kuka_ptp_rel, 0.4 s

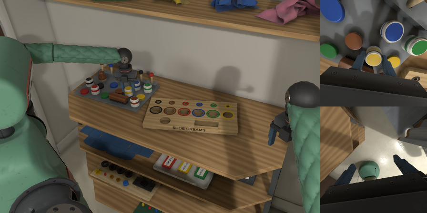R joints 70 48 -52 107 -97 115 -128, 752 -288 1080, 0 0 -100, 0 -100 0, 110. L joints 78 81 -91 101 85 -77 67, 664 639 846, 0 0 -100, 73 -69 0, 46. Torso joints 643. Camera 101 -636 1773, 41 68 -61, 84 -54 -5

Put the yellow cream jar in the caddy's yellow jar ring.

R: PTP_REL {A1 -0.01, A2 -0.02, A3 -0.02, A4 -0.10, A5 -0.02, A6 -0.02, A7 -0.07}
L: PTP_REL {A1 1.21, A2 -4.37, A3 2.19, A4 0.42, A5 0.06, A6 -3.67, A7 4.58}
L: GRIP(39.6)
